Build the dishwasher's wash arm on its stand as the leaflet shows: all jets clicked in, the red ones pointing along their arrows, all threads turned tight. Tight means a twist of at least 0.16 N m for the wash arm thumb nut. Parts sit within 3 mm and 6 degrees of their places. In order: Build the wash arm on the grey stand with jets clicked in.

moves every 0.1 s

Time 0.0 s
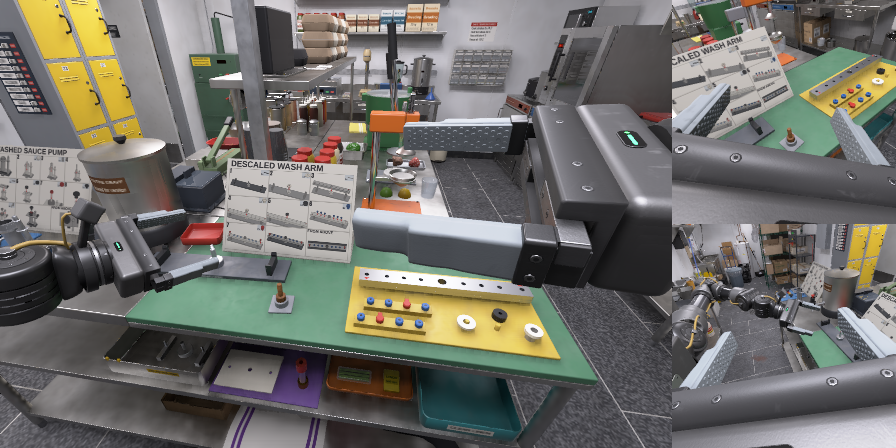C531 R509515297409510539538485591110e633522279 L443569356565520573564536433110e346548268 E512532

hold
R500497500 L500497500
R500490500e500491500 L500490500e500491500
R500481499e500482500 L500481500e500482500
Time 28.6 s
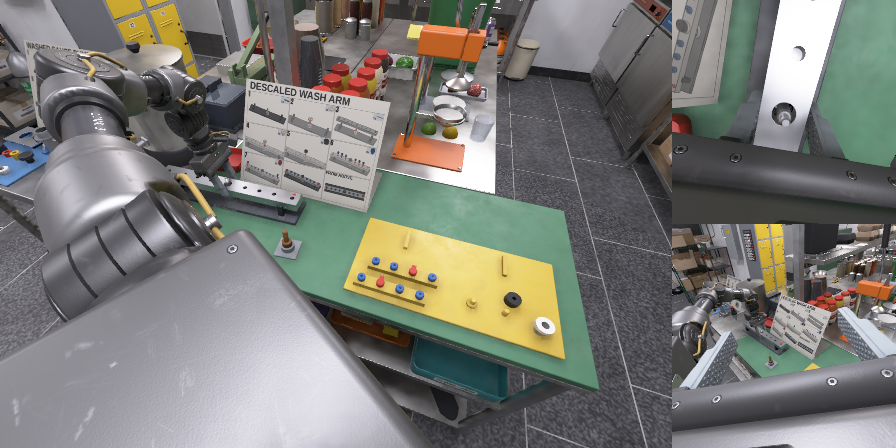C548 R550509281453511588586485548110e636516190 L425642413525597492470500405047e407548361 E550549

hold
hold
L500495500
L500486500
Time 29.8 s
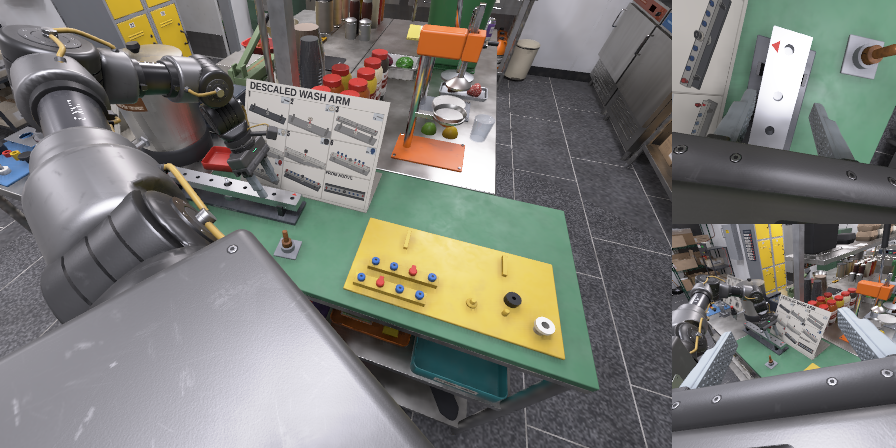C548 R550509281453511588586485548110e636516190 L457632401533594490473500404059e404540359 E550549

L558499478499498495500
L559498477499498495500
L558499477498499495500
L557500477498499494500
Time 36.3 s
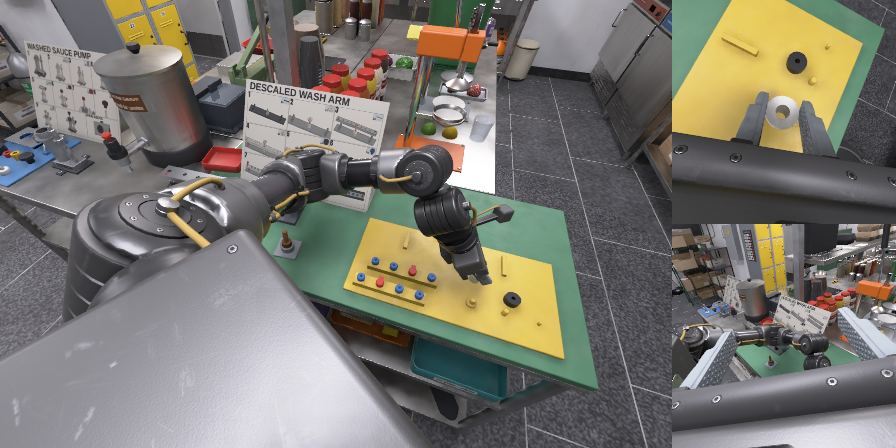C548 R550509281453510588586485548110e636516190 L577631337560580495490500400034e484589368 E550549

L449490537501500511500e465445528
L449490536500499511500e463451521
L448491537500499511500e461457515
L449491536500498511500e463461510
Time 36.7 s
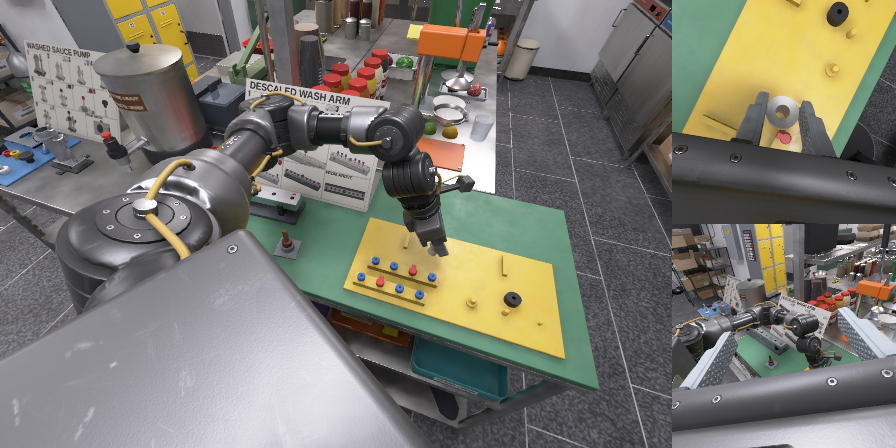C548 R550509281453510588586485548110e636516190 L557627351547588496492500400034e469569378 E550549

L448491535500498510500e460468506
L448491534500496508500e458475502
L447491533500495507500e456477499
L447492531500493506500e455480496
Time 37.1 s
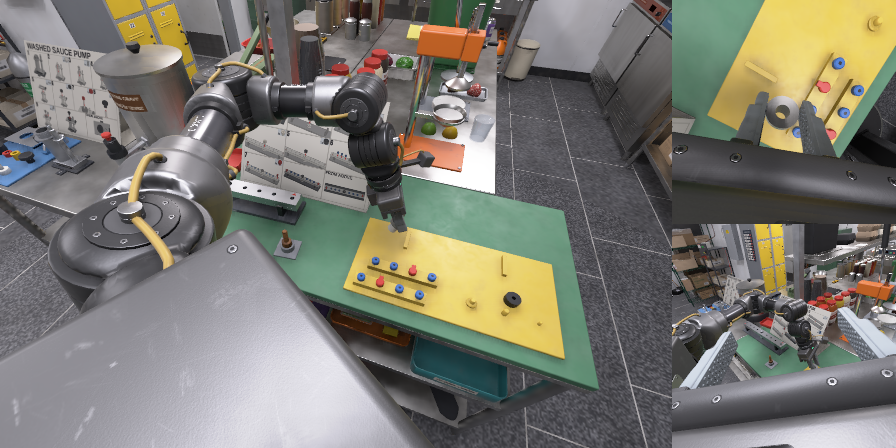C548 R550509281453510588586485548110e636516190 L536623365537593498497500400034e452558379 E550549

L447492530500491505500e454484493
L447493529500490503500
L446493528500488501500
L445494526500486500500
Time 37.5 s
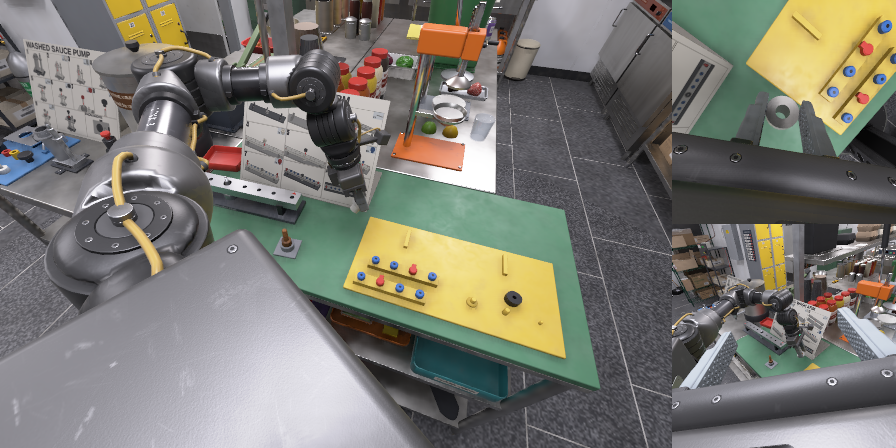C548 R550508281453510588586485548110e635516190 L515620377533594503511499401034e432552375 E550549

L445495524501485499500
L445495523501483497500
L444495522502481495500
L444495520503479494500
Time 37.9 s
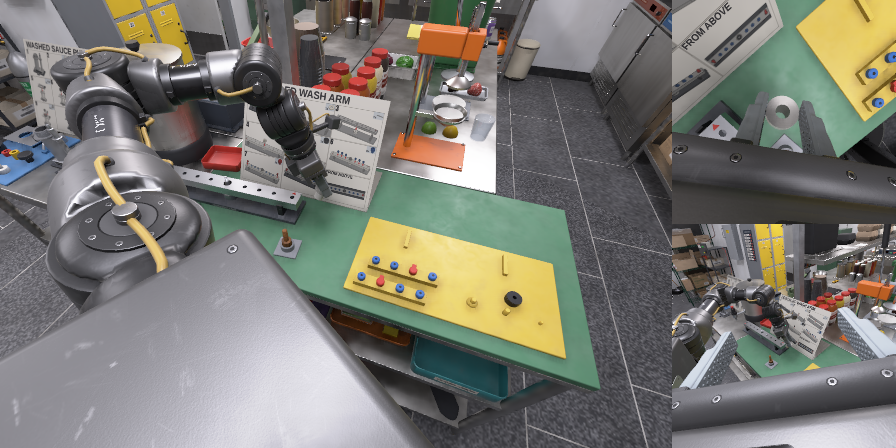C548 R550508281453510588586485548110e636516190 L492618387535593512534500406034e410549363 E550549

L443496519504477492500
L443497517505475491500
L445498515507475491500
L447498512508475491500
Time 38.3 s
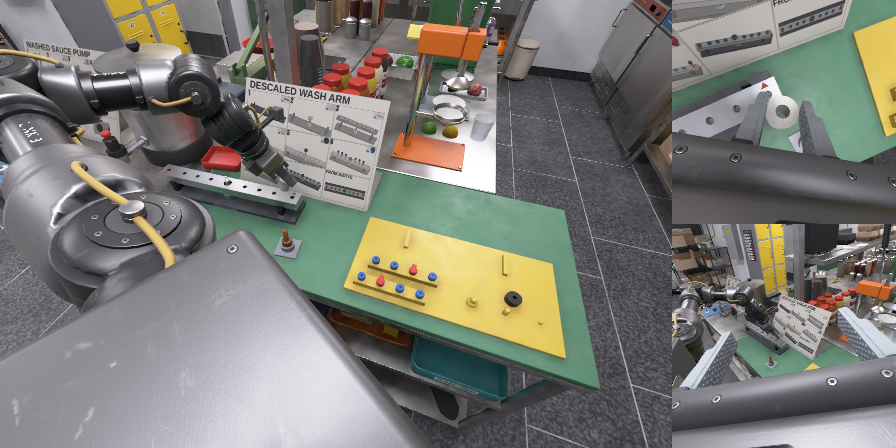C548 R550508281453510588586485548110e636516190 L470616394538587531563500422034e390543345 E550549

L448498511509475492500
L449498510509476493500
L451499510509476494500
L452500510510476494500
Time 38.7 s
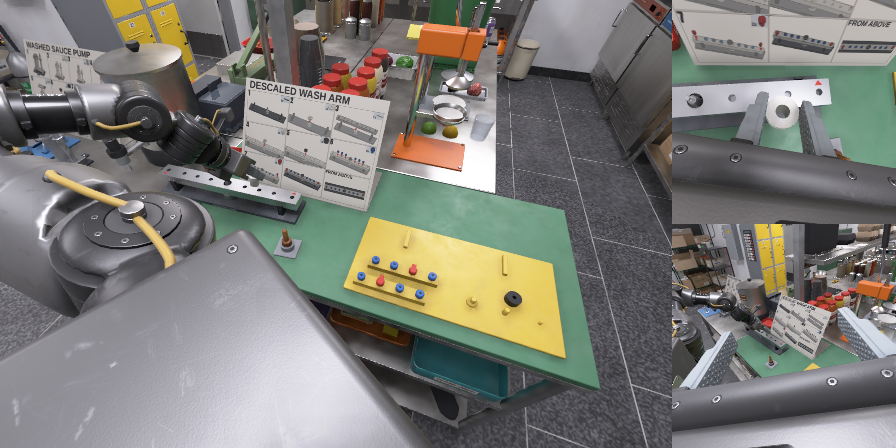C548 R550508281453510588586485548110e636516190 L451616398534579551583500445034e378540327 E550549

L453500509510477495500
L453501509510478496500e486513469
L456503508510479498500e489518473
L464508506508482499500
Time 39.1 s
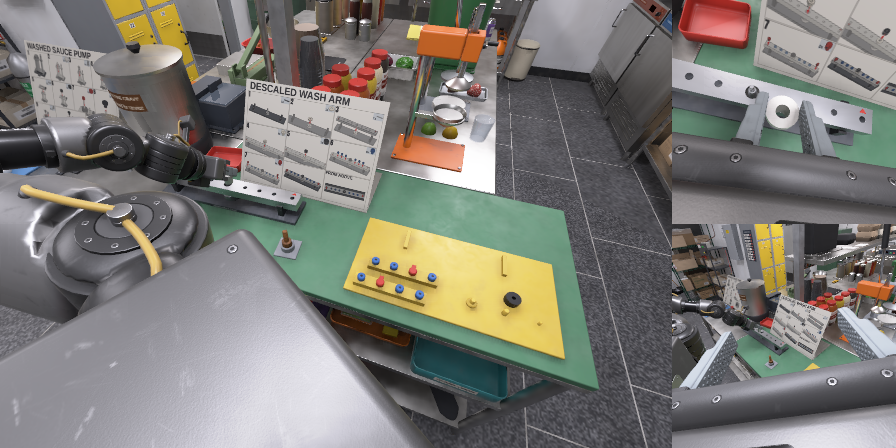C548 R550509281453510588586485548110e636516190 L432617402519569570597500474034e373545314 E550549

L475516504506488499500
L486516503503493500500
hold
L499502500
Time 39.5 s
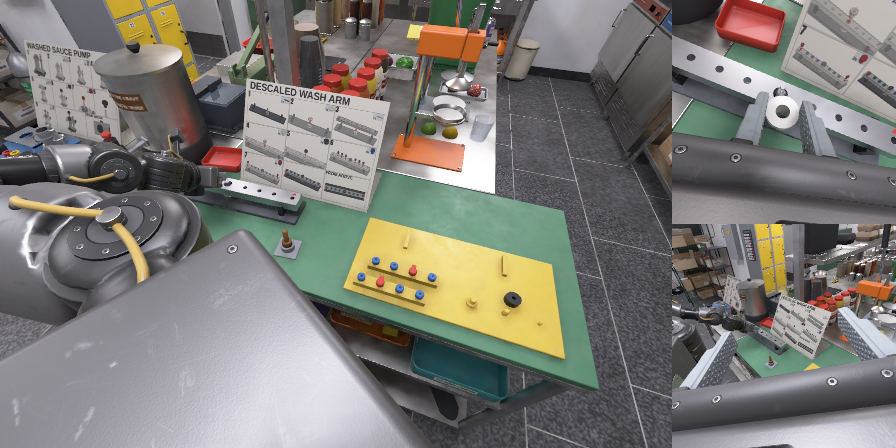C548 R550509281453511588586485548110e636516190 L423622404508564577599500490034e372551312 E550549

hold
hold
L502500511
L503500522
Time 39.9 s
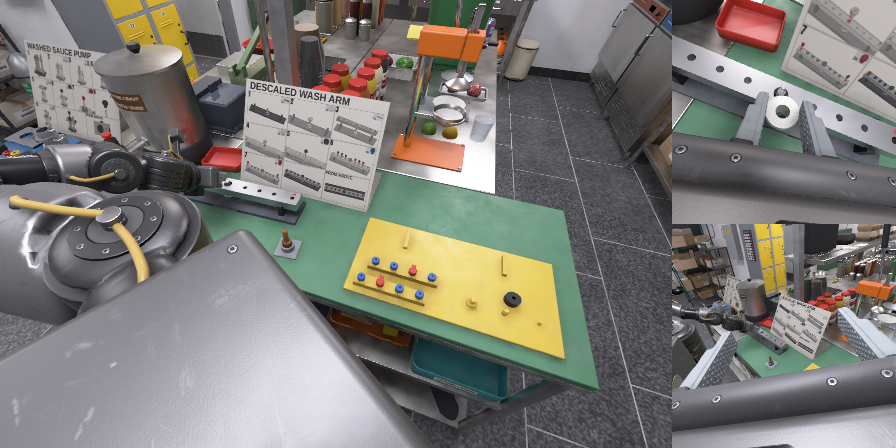C548 R550509281453510588586485548110e636516190 L423622405508564577599500489034e372551313 E550549

L503502529
L503505528500500500500
L502508519
L501510508e503507508
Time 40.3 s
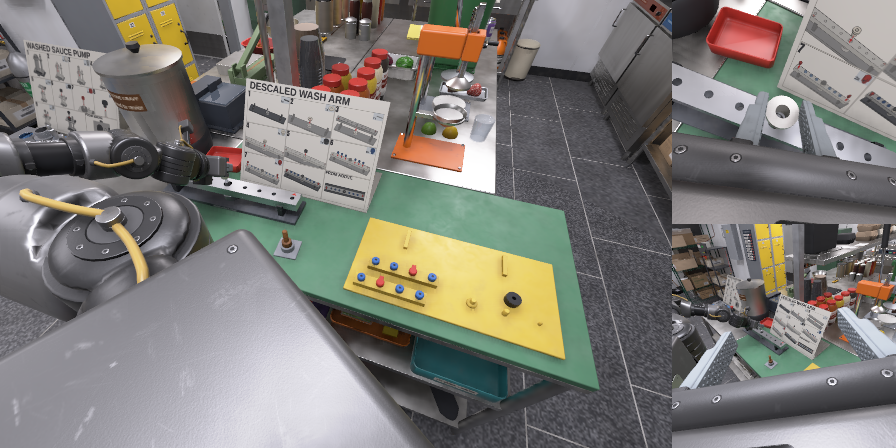C548 R550509281453511588586485548110e636516190 L424624415508564576599500489034e376551322 E550549

L499512500e501510501
L500512499e501509501
L500513499e502506503
L500512500e502503504
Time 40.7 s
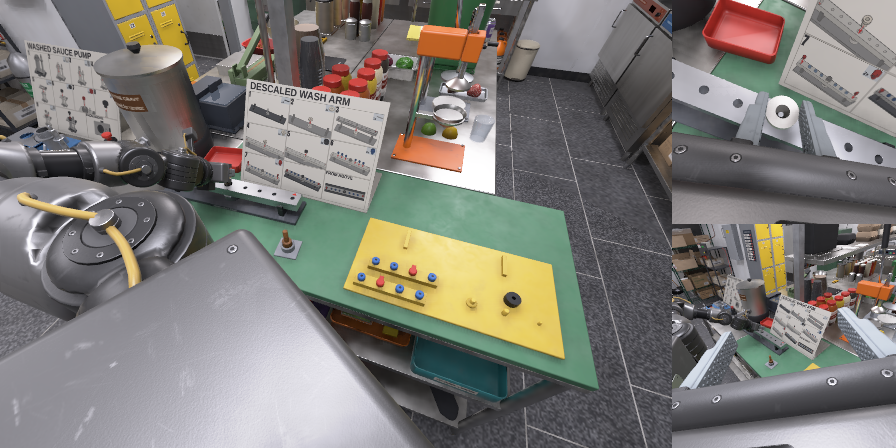C548 R550509281453510588586485548110e636516190 L424629416508564577599500489034e376555323 E550549

L500507500
hold
hold
hold
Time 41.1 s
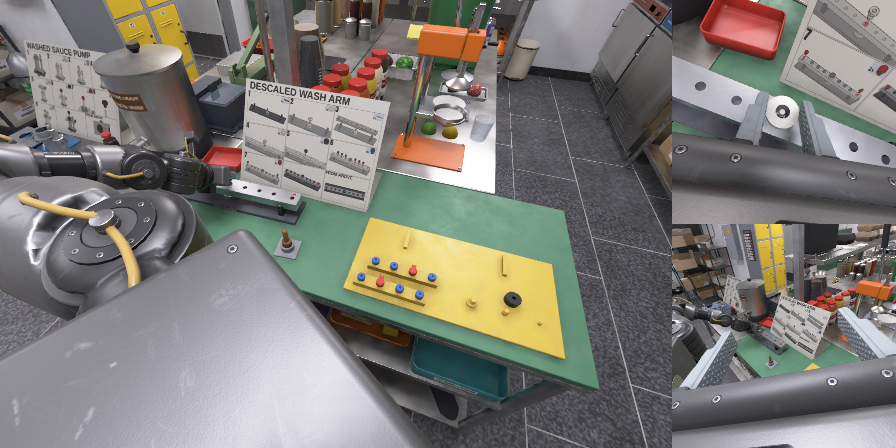C548 R550509281453510588586485548110e636516190 L424631416508564577599500489034e377555324 E550549

L500500500
L500503500
L500507500
L500509500
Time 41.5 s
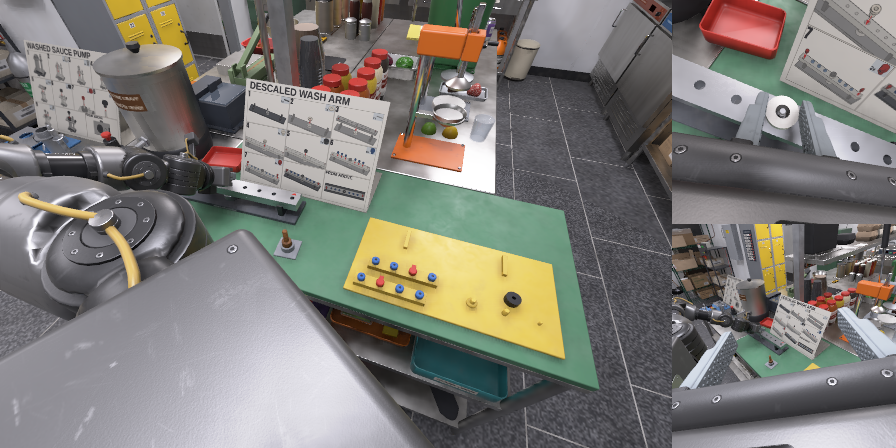C548 R550509281453510588586485548110e636516190 L424632416508564577599500489034e377555324 E550549

L500510500
L501508500
hold
hold
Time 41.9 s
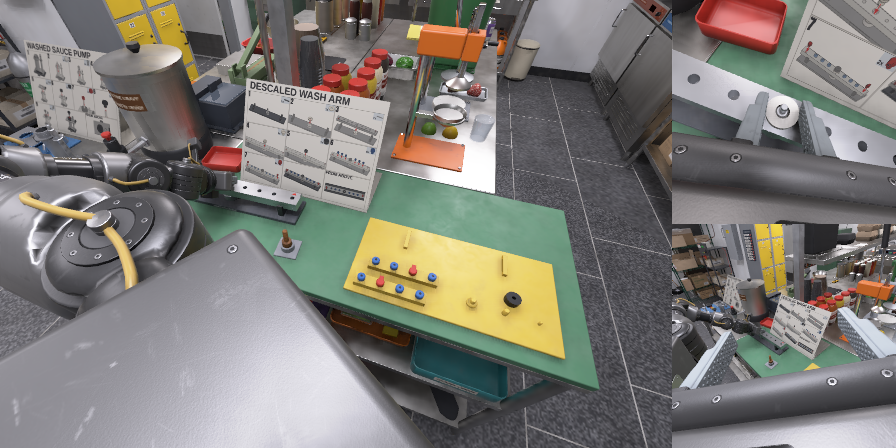C548 R550509281453511588586485548110e636516190 L424635416508564577599500489034e378556325 E550549

hold
L499500499500500500513
hold
L500500500
hold
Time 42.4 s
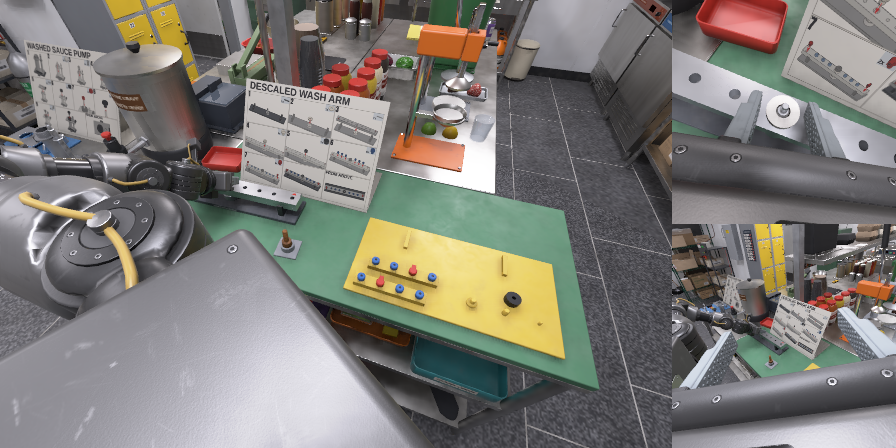C548 R550509281453510588586485548110e636516190 L424635416508564577599500489047e377556325 E550549

L501495500
L500485500
L509477497499501500500
L526474492497502500500e501490504
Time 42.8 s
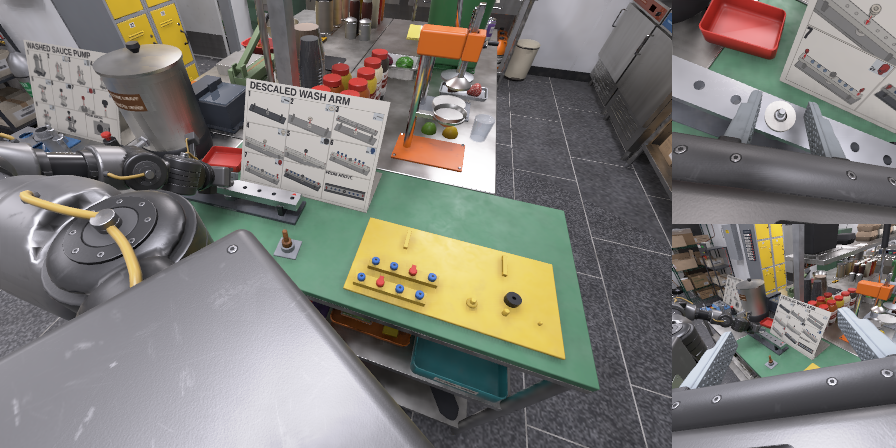C548 R550509281453511588586485548110e636516190 L425631415508564576599500489047e377554324 E550549

L543479488495504500500e506490516
L553489486493505501500e514492530
L558498485492505502500e522495541
L560501484492505502500
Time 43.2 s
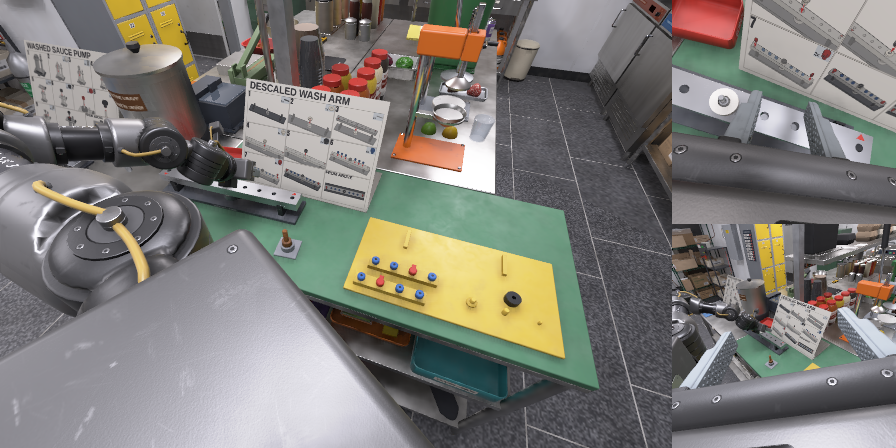C548 R550509281453510588586485548110e636516190 L444625410512570570599500483047e382551335 E550549

L559501484492505501500
L559501483492505502500
L560500482492505502500
L560501482492505502500
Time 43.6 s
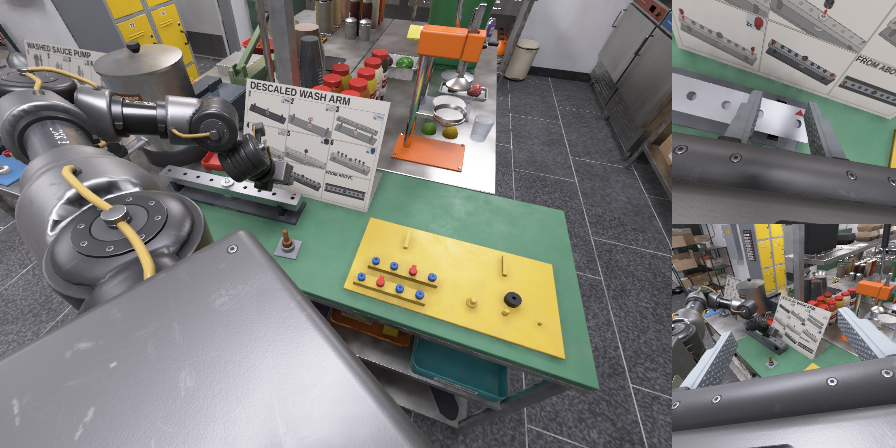C548 R550509281453510588586485548110e636516190 L468625403515578561597500476047e398550354 E550549

L559502481492504502500
L558503480492503503500
L557502479492502503500e572498539
L558503477492502502500e574489533
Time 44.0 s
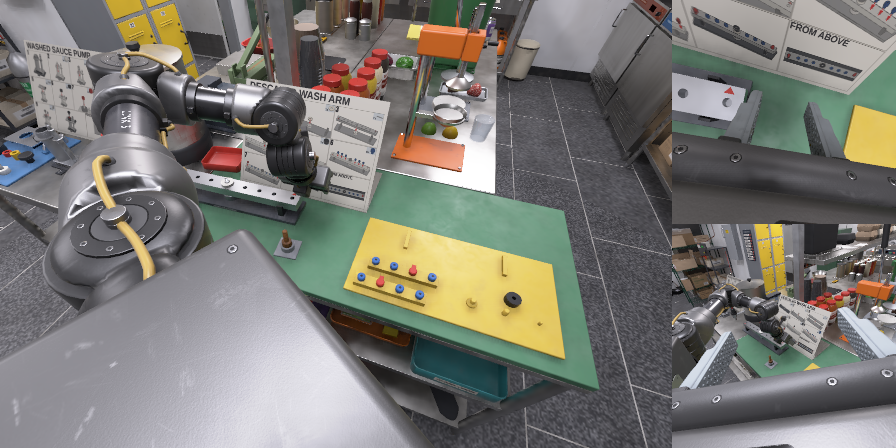C548 R550509281453511588586485548110e636516190 L489626396516583553596500471047e424551371 E550549

L557503476492501502500e577480526
L555504475492500503500e579474518
L554503474493500503500e580473511
L554504473493499502500e577473503
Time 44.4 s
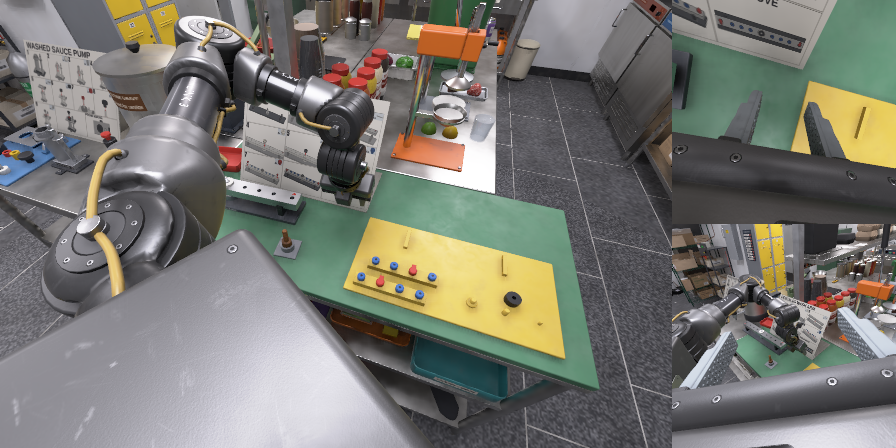C548 R550509281453511588586485548110e636516190 L514628385513590542595500470047e455542379 E550549

L554505471492499502500e573479497
L552506471492498502500e567488492
L552505470492498502500e562495489
L551507469492497502500
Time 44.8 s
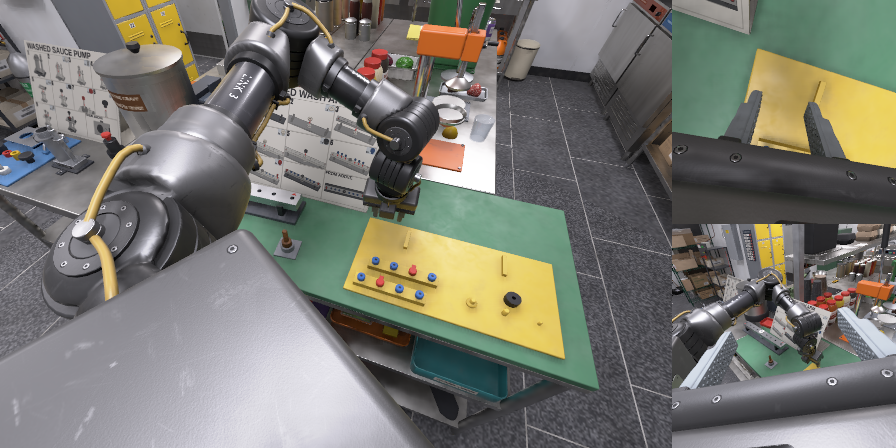C548 R550509281453510588586485548110e636516190 L536630373509594533596500473047e483536377 E550549

L551507467492496502500
L550507467492496502500
L550507466493495501500
L549507466493495501500
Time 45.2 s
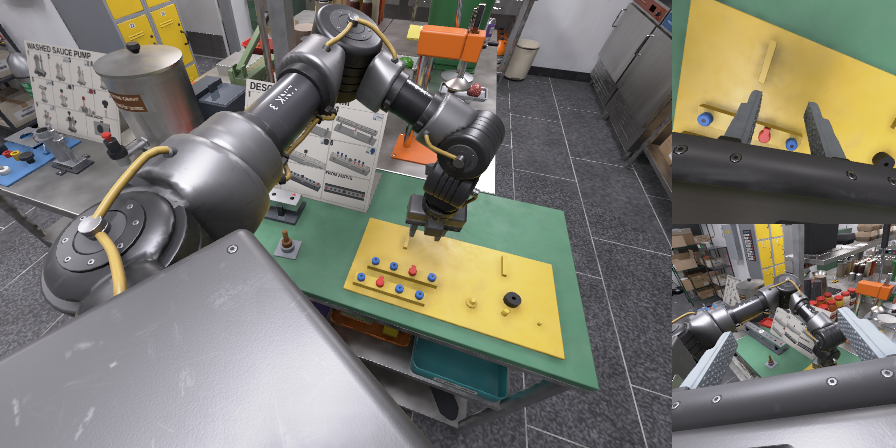C548 R550509281453511588586485548110e636516190 L556633360505597523598500478047e505539369 E550549

L550507465492495501500e547509473
L549507465492495501500e545506470
L549508465492494501500e545502465
L550508465493494500500e543504463
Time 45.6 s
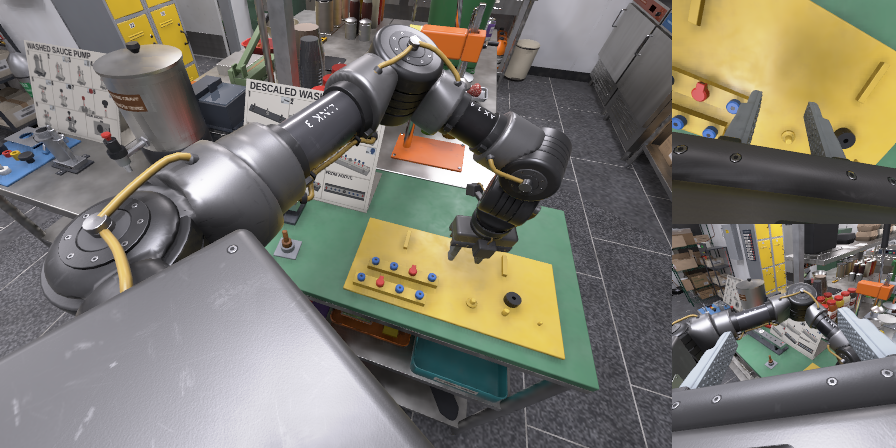C548 R550509281453511588586485548110e636516190 L576636346501599512599501486047e525541357 E550549

L550506466493494500500e540508461
L549506466493495500500
L541509470493496500500
L532510477495497500500
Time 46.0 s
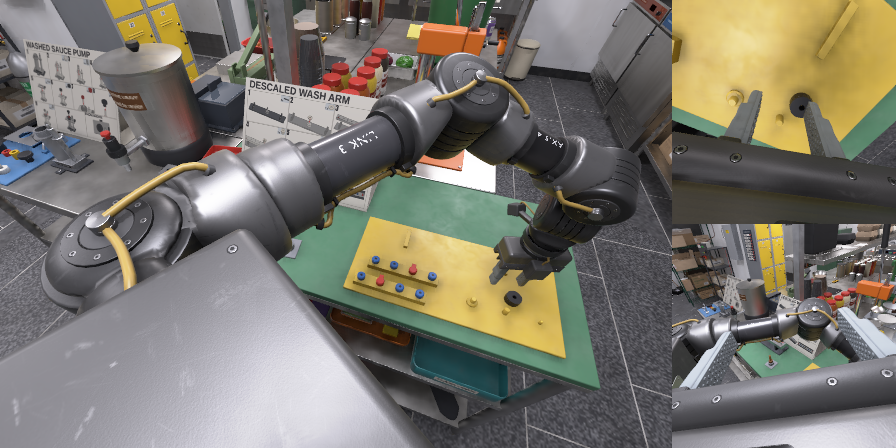C548 R550508281453510588586485548110e635516190 L593638334500600504600500493047e540545341 E550549

L519509487497497500500
L508505495
L502501500500500499500
hold
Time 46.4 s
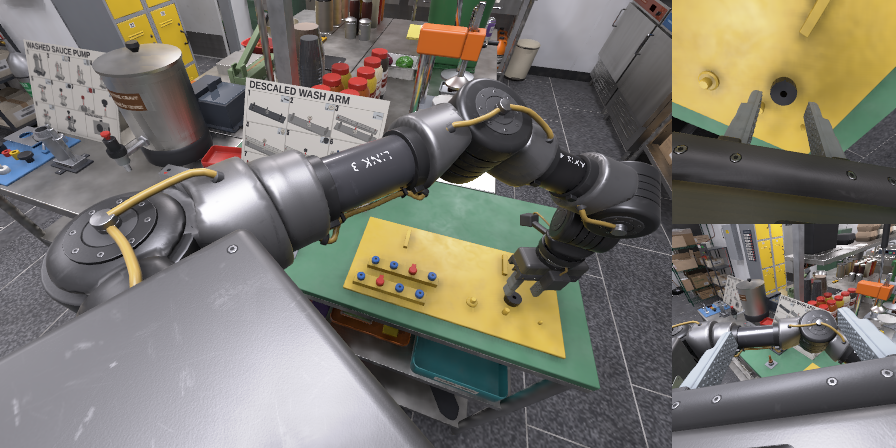C548 R550508281453510588586485548110e635516190 L600641329499600500600501496047e544548335 E550549

hold
L499506500
L499512501
L499516501
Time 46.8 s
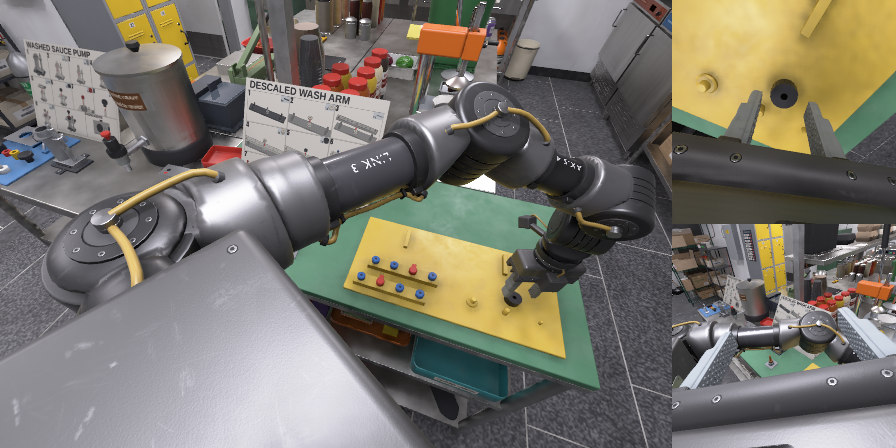C548 R550508281453510588586485548110e635516190 L600643329500600500600500496047e544550335 E550549

L500515501
L500515500
L500513500
L500507500
